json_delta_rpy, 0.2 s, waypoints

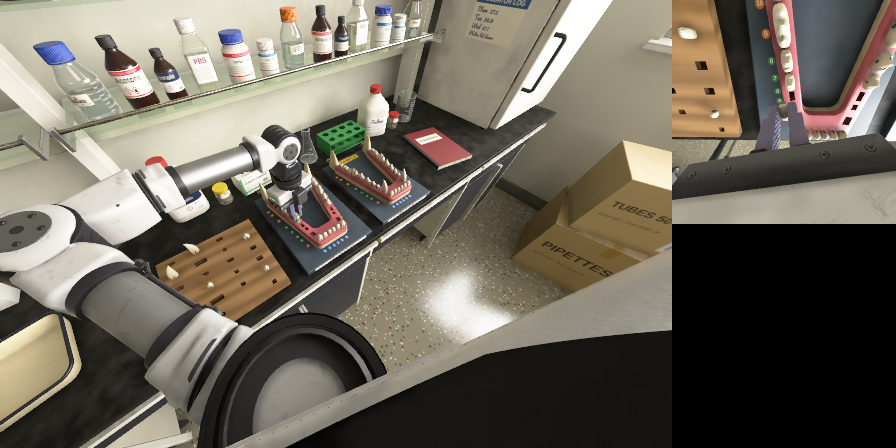R 672 -58 116, 0 1 -100, 52 -86 -1, 12. Base. Camera 240 -26 611, 57 -21 -79, -34 -94 0

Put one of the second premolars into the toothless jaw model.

{"arm": {"position": {"x": 2.3, "y": -13.1, "z": -3.5}, "rotation": {"roll": -0.2, "pitch": 0.1, "yaw": -3.3}, "grip": 0.08}, "base": {"forward": -0.1, "left": 0.1, "turn_left": 0.0}}
